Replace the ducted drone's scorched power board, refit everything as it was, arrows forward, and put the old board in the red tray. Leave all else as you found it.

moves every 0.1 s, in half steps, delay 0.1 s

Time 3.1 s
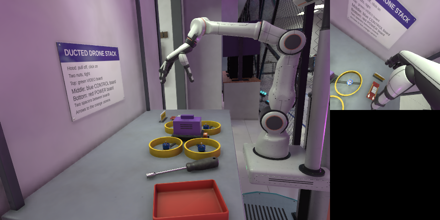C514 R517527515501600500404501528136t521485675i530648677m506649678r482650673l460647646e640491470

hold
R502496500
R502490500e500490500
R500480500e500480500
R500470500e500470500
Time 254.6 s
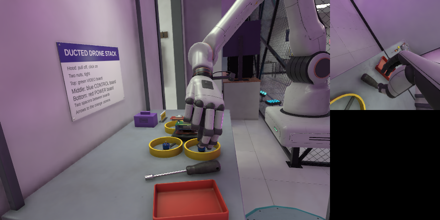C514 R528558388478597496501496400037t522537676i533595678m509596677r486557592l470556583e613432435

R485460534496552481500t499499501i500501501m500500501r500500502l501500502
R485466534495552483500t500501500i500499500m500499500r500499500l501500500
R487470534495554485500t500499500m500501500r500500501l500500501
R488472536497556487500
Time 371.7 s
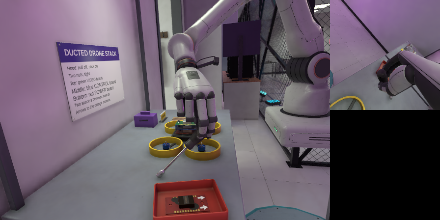C514 R526549387500600496509496400027t522541677i534590678m509590678r486559584l470558577e606434434

R468430497
R462444496l500499501
R462464498r500499501
R476492499502500500500
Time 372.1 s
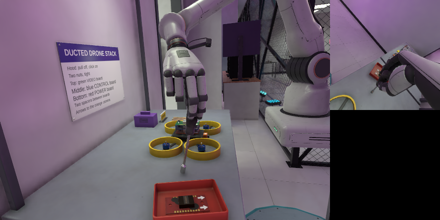C514 R518535386501600497509497400026t522542676i534589678m509590678r486559585l469557577e603436434

R492512500504500501500
R502518500
R504516501504500503500
hold
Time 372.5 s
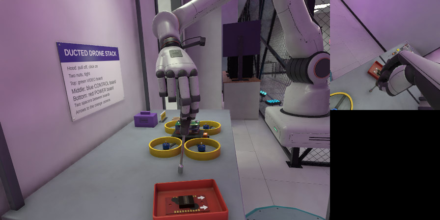C514 R516538386501600499509499400026t522542676i534589678m509590678r486558586l469557578e601437433

R502500500
hold
hold
R495500505
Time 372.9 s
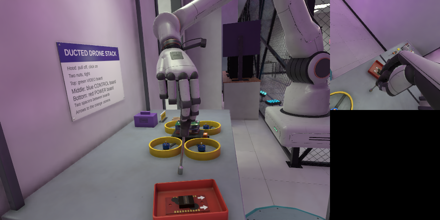C514 R515539386500600500509500400026t522542676i534589678m509589678r486558586l469557578e602437433

R484500507
R478500508
R478502510
R480502510
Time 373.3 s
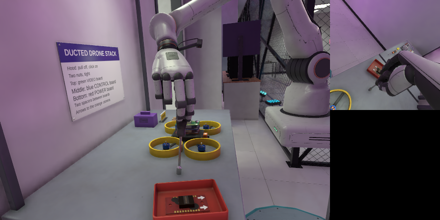C514 R511538387500600500509500400026t522542676i534589678m509589678r486558586l469557578e598438433

R484502509
R493502505
hold
R502502502
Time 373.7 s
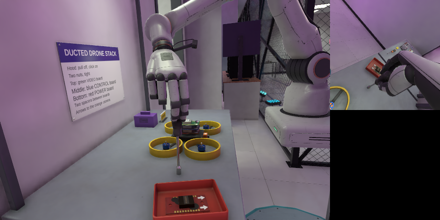C514 R508539388500600500509500400026t522542676i534589678m509589678r486558586l469557578e596439433

hold
Rt500505499i499498499
R504500503t501510498i499495499m500495499
R504498503t501517496i499493498m500492498r500501498l501501498
Rt501517495i499492498m500492497r500501496l501501497
Rt501517495m499491497l501501497
Rr499501496l500501497
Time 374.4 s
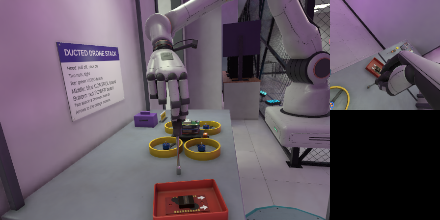C514 R508539388500600500509500400024t522543676i534588678m509589678r486559583l470558575e596439433

hold
Rm500491497r499502498l500501498
hold
R502496500
R502486500
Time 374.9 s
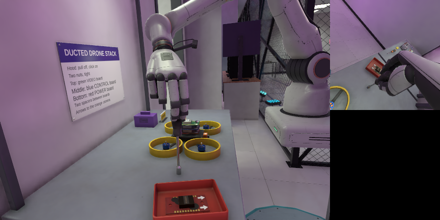C514 R508539388500600500509500400024t522543676i534588678m509589678r485561580l469559573e596439433

R502470500
R504440503
R504416503
R503402505
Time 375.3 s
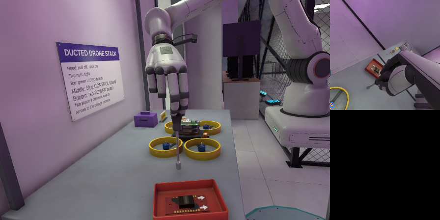C514 R508530388500600500509500400024t522544676i534588678m509589678r485561580l469559573e599438434

R504400511500502498500
R504416542500510498500
R505438573500518498500
R505466595500524498500
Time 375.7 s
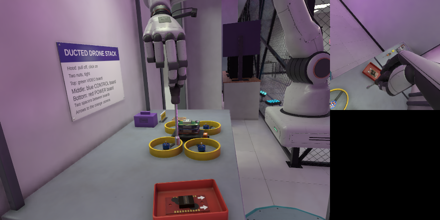C514 R509511394500600500504500400024t522544676i534588678m509589678r485561580l469559573e605435437

R505486605500526498500
R506496609500528498500
R506496609500528498500
R506496608500526498500
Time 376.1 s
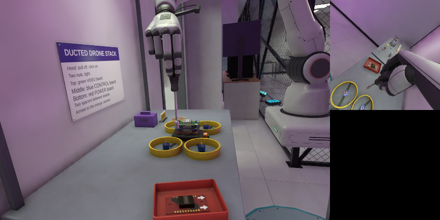C514 R510508416501600499484499401024t522544676i534588678m509589678r485561580l469559573e612432442

R506498608502526498500
R504496607503528496500
R504496607503528496500
R506496599502524498500
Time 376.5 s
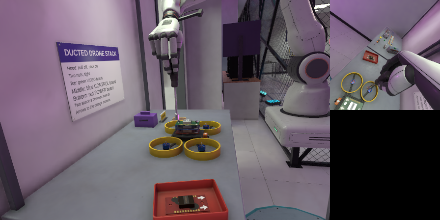C514 R511507439503600498463499407024t522544676i534588678m509589678r485561580l469559573e615432447

R506496587502522500500
R505496564502516500500
R502498539502510498500
R501498516
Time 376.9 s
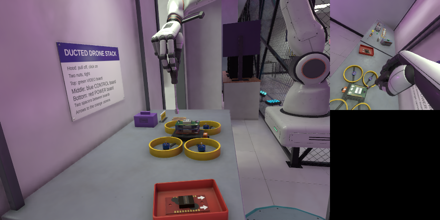C514 R511507456503600498450499413024t522544676i534588678m509589678r485561580l469559573e616432450

hold
hold
R502498498502500500500
hold
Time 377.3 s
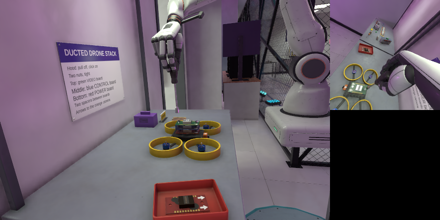C514 R511507457503600499449501414024t522544676i534588678m509589678r485561580l469559573e616432450

R504498501
R506502501500506502500
R506506501500512502500
R510512502500524502500
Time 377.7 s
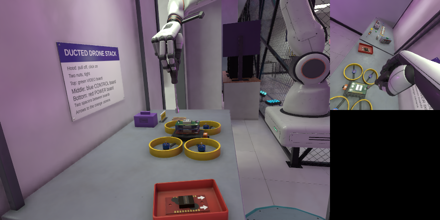C514 R512508457503600499446500416024t522544676i534588678m509589678r485561580l469559573e618431449

R511518504500534502500
R514518503497534504500
R512518502499528504500
R508516502500516502500
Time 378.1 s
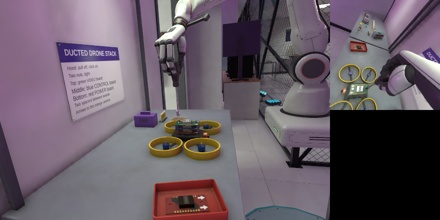C514 R513512458501600497429499430024t522544676i534588678m509589678r485561580l469559573e626429446

R504514501500508502500
R502508502
R502502500
hold
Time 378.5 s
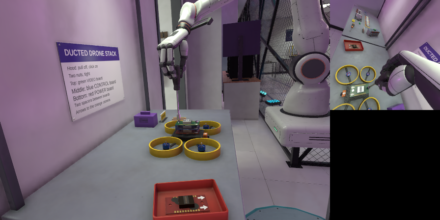C514 R514515458500600497425498434024t522544676i534588678m509589678r485561580l469559573e627429445

hold
hold
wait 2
R502500500
hold
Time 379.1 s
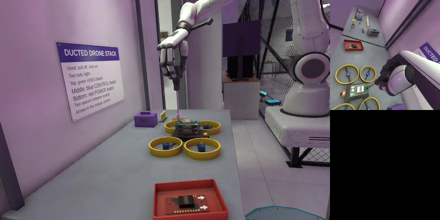C514 R514515458500600497425498434024t522544676i534588678m509589678r485561580l469559573e627429445

hold
R504500501
R504502501
R502502500t500516496i498491497r500500499
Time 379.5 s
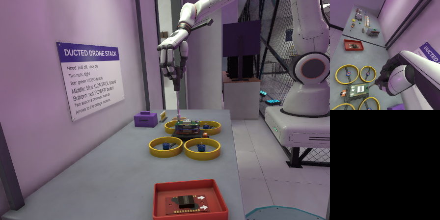C514 R514516458500600497425498434024t522544676i534588678m509589678r485561580l469559573e627429445

R502502500
R502504500
hold
hold
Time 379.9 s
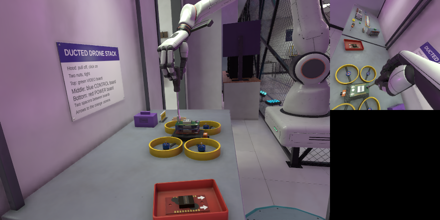C514 R514517458500600497425498434024t521543676i533587678m509589678r485561580l469559572e626429445

R502502500
R502506500
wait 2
R502500500
R502494500
R502494500
R502492500
hold
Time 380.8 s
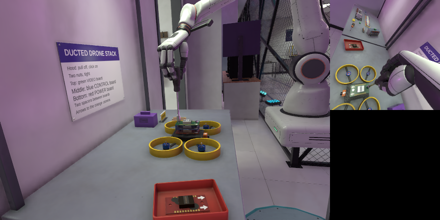C514 R514516458500600497425498434024t521543676i533587678m509589678r485561580l469559572e627429445

hold
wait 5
R504500503i499493498
hold
R504502503
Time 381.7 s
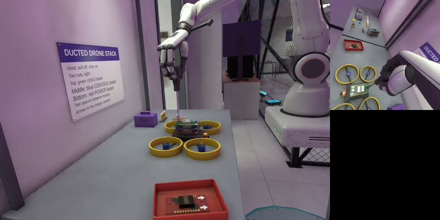C514 R514516458500600497425498434024t521543676i533587678m509589678r485561580l469559572e627429445

hold
R502502500
R502504500
hold
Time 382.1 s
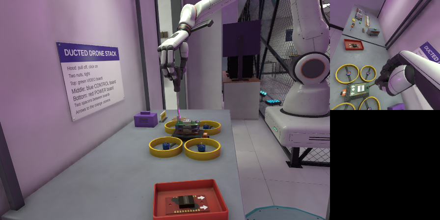C514 R514517458500600497425498434024t521543676i533588678m509589678r485561580l469559572e627429445

hold
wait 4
R502496498
hold
hold
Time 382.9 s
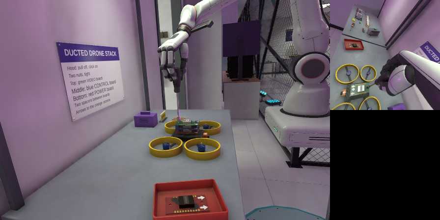C514 R514517458500600497425498434024t521543676i533588678m509589678r485561580l469559572e627429445

hold
R502502500
R502506500
R504510501
R504508501
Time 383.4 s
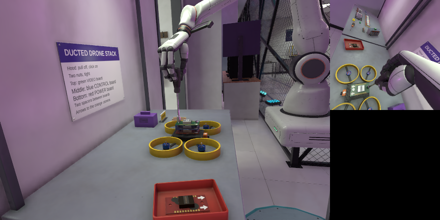C514 R514518458500600497425498434024t521543676i533588678m509589678r485561580l469559572e626429445

R502504500
hold
hold
Rt501513497i499494499m500493498
R502498500500498500500t500504499i500498499m500497499
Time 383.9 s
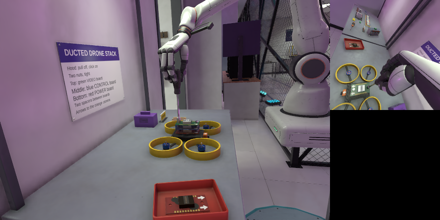C514 R514519458500600497425498434024t521543676i533588678m509589678r485561580l469559572e626429446

R502498500500494500500t500499500i500501500m500501500
R502498500502486500500t500499500m500501500
R502498498502474500500t500499500i500502500m500502500
R500500498502464500500t500498500i500503500m500502500
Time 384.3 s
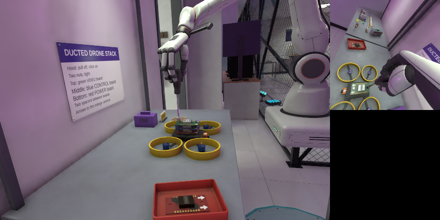C514 R514519458500600498433499426028t521541677i533589678m509591678r485561580l469559572e623429447

R500500498502458500500t500495500i500506500m500507500r500499502l500499502
R500500498502458500500t500491500i500509500m500510500r500498506
R502498498502470500500t500493500i500508500m500508500r500498505l501497507
R502498500500478498500r500498509l501499505
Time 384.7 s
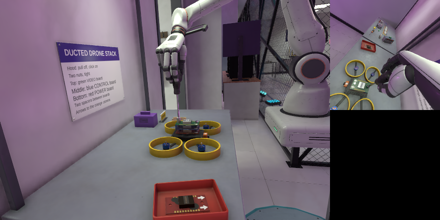C514 R514519458499600500455499411042t521534677i533597678m509599678r486559583l468558574e617431449

R502498500500472498500l501499503
R500500500500460500500r500499507l501498504
R502500498500444500500r500500503l501498504
R502500498500434498500r500500503
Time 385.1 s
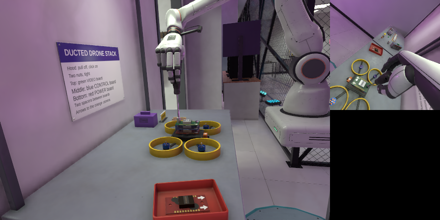C514 R514519458499600500486500401047t521532677i533600678m509601678r486557593l470555582e607435453

R500502500500444498500l501500502
R500502500500458498500t500503500i500498500m500496500l500501502
R502500500500478498500t500505500i500496500m500494500
Rt500505500i500496500l500501501
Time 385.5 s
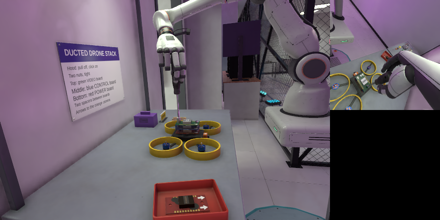C514 R514519458499600500517500402044t521534677i533599678m509599678r486557594l470555584e599439454

Rt500502500i500499500m500498499
Rt501508498i500497499m500496498r500500497l501500498
Rt500502500i500499500m500499500r500500499l501500500
Rt500506499i500497500m500496500r500500497l501500498
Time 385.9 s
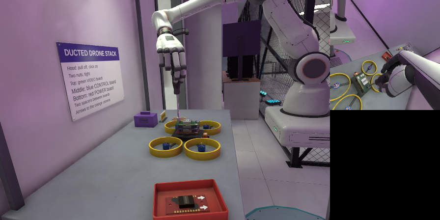C514 R514519458500600500518500402032t522541676i533595677m509593677r486557592l470555583e598440455

R504498501500498500500t500509498i499495499m500495499r500500496l501501496
Rt501515496i499492498m499491497
R502498498500500500500t501511498i499495499m499493498r500500496l501501496
Rt500507498m500494498r500501496l501501497
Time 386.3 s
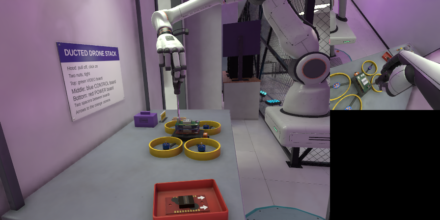C514 R514519458500600500519500402027t522544675i533591677m508591677r486557588l470556579e598440455

Rr500501496l500501497
Rt500507498i500497499r500501496l500501497
R504498501500504500500t500509498i500497499m500494498r500501496l500501497
R502496502500522500500
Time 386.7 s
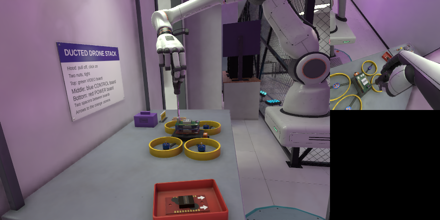C514 R514519458500600500517500402027t522543675i533591677m509591677r486558583l470558575e598439455

R502494502500544500500r499501497l500501497
R504494503500568500500t500510498i500496500m500493498r499501497
R504494501500588502500t500512497i500495499m499492497r499502498
R504494501499596504500t500514496i499494499m499491497
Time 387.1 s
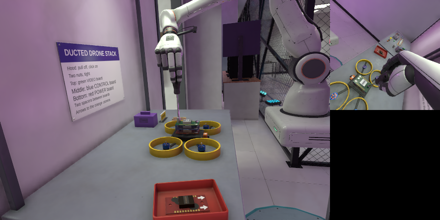C514 R514519458502600500471501404027t522543676i534591677m509591678r486559580l469559572e610434452

R504494501499596504500r500502499
R502494500499586504500t501515496m500491497
R502494498501578504500
R502496498502572502500
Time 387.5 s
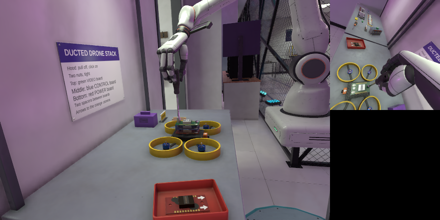C514 R514519458501600499418501442026t522543676i533590677m509591678r486561579l469559572e629428444

R502494498502562502500
R502496500502554502500
R504496501502548502500
R504496501502546500500
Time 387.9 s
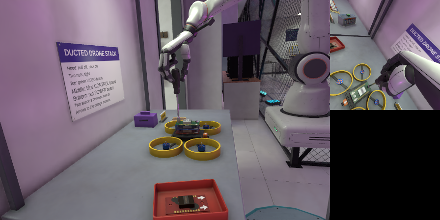C514 R514519458501600499402501481026t522543676i533590677m509591678r486561579l469559572e640428439

R502496498502546500500
R500498498502544500500
R500498498502542500500
R502498500502542500500
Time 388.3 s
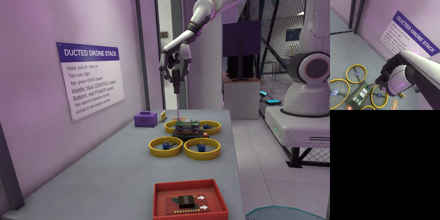C514 R514519457500600499401501515026t522543676i533590677m509591678r486561579l469559572e644428438

R502498500502542500500
R502498500500544500500
R500498500500548498500
R500498500502550498500
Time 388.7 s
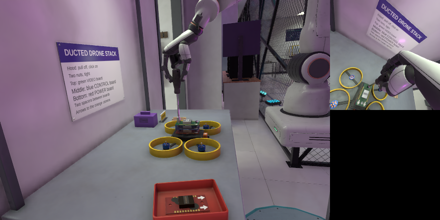C514 R514519458500600499412500547026t522543676i533590677m509591678r486561579l469559572e645428439

R500498500502550498500
R502500500500558498500
R500500500500574498500
R500500498500586498500
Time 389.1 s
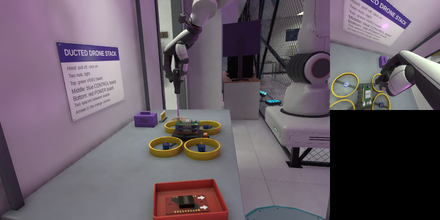C514 R514519458499600499442500581026t522543676i533590677m509591678r486561579l469559572e637428439

R500500498501594496500
R500502500501602496500
R498502500501604496500
R500502500499602496500
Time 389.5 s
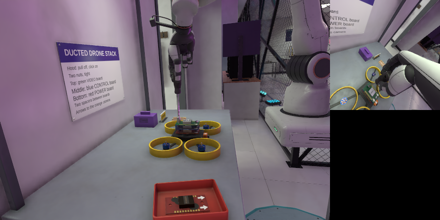C514 R514518458498600500512500599026t522543676i533590677m509591678r486561579l469559572e615431436

R502502500497602495500
R502502502497602495500
R502502502499604496500
R502504500498596498500
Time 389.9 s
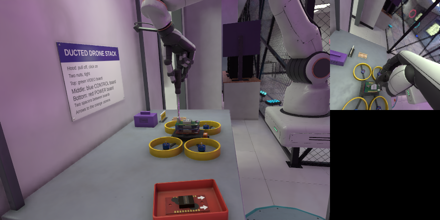C514 R513518458499600501578500563026t522543676i533590677m509591678r486561579l469559572e593441437

R502504500496578497500
R504502501496552499500t500510498i500496499m500494498
R502502502498520500500t500502500i500499500m500499500
R504502501498494500500t500499500i500501500m500501500
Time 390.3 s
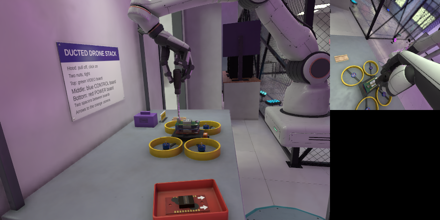C514 R513519458499600501596500527026t521543676i533590677m509591678r486561579l469559572e586446440

R502502498498480500500t500499500i500502500m500502500
R504500499498470500500t500498500i500503500m500502500
R504500501500454500500t500498500i500503500m500503500
R504498501502436500500t500493500i500508500m500508500r500499502l500499502
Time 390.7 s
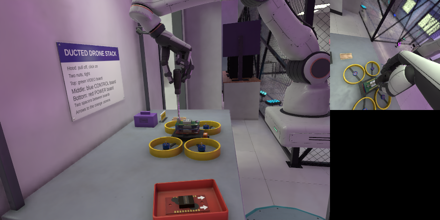C514 R514519458500600500587500549032t522541676i533594678m509594678r486561579l469559572e590443439

R502496498502416500500t500493500i500506500m500507500r500495505l501497507
R502496500502402502500t500494500r500497508l500498505
R504496501500396502500i500501500r500499505l501497505
R504494501500394502500r500500503l501499506
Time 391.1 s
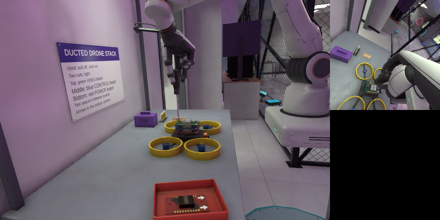C514 R513519458501600499535500594045t521534676i534599678m509601678r486557587l469556578e607434436

R502494500502396502500r500500503
R504494501501398504500l500501504
R504494501501400504500i500501500r500500503l501500502
R504494501501402504500r500500503
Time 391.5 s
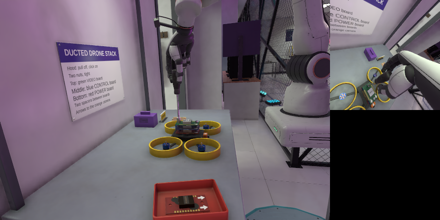C514 R513519458501600500468501595046t521533676i534600678m509601678r486557589l469555583e624429438

R504496501499416504500r500500503l501500501
R504496503499432504500r500500503
R504496503499442504500
R504496503499446504500
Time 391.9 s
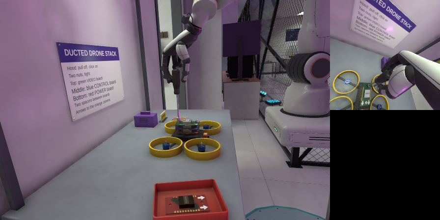C514 R514519457501600500417501555046t521533676i534601678m509601678r486557593l470555585e643428439

R501496504499452504500
R501496504500456502500
R501496504500458502500
R501496504498458502500
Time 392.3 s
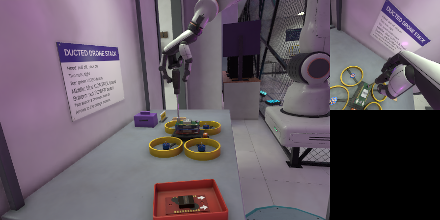C514 R514519457501600501403501523046t521533676i534601678m509601678r486557594l470555585e645428438

R502498502498458502500
R500498502500458502500
R502498502500458502500
R502498502498456500500
